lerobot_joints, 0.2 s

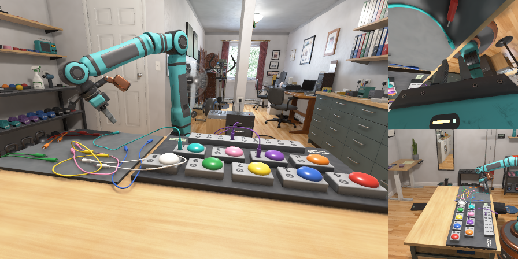R joints 18 1 112 7 99 -168, 509 -120 81, -46 27 -85, -51 -86 0, 25. Base. Camera 1115 511 289, -89 -35 -29, -38 92 3
{"j1.pos": 18.1, "j2.pos": 0.8, "j3.pos": 112.1, "j4.pos": 6.5, "j5.pos": 98.6, "j6.pos": -168.3, "grip.pos": 22, "forward.pos": 0.0, "left.pos": 0.0, "turn_left.pos": 0.0}

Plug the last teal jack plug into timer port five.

{"j1.pos": 18.1, "j2.pos": 1.2, "j3.pos": 112.9, "j4.pos": 6.5, "j5.pos": 97.4, "j6.pos": -168.4, "grip.pos": 22, "forward.pos": 0.0, "left.pos": -0.1, "turn_left.pos": 0.0}
